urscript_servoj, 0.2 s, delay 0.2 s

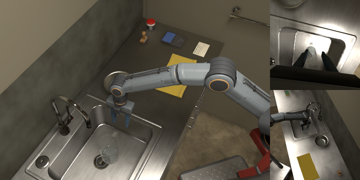R joints -59 47 72 5 59 -83, 384 637 978, -6 6 -100, -65 -76 -1, 60. Torso joints 686. Camera -323 758 2158, 59 -17 -79, -29 -96 -2
servoj([-1.0307, 0.8251, 1.2593, 0.0955, 1.0358, -1.4561])
rq_move(136)
set_torso([0.686])

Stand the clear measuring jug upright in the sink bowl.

servoj([-1.0390, 0.7518, 1.3102, 0.0944, 1.0650, -1.4452])
